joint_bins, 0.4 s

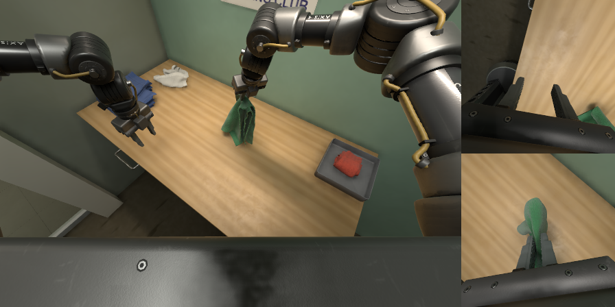R joints 103 7 -110 76 -63 -3 -37, 669 -56 1096, 38 9 -92, 30 -95 3, 12. L joints 106 41 -117 109 -71 7 36, 500 306 1051, 0 0 -100, 87 -50 0, 50. Torso joints 850. Base. Head 0 57. Camera 120 0 1533, 54 0 -84, 0 -100 0

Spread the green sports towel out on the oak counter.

133 152 122 146 148 132 78 15 128 128 128 128 128 128 128 117 128 128 128 128 128 128
